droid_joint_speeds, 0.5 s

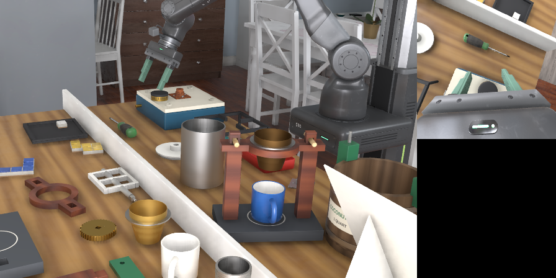R joints 36 45 77 29 41 98, 559 -349 918, 46 5 -88, 41 -90 16, 69. Torso joints 453. Base. Camera 1314 1323 1403, -47 -81 -34, -87 49 4

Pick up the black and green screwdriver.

[-0.30, 0.31, -0.52, -0.52, 0.58, -0.50, 0.41, 0.000, 0.000, 0.000, 0.000]
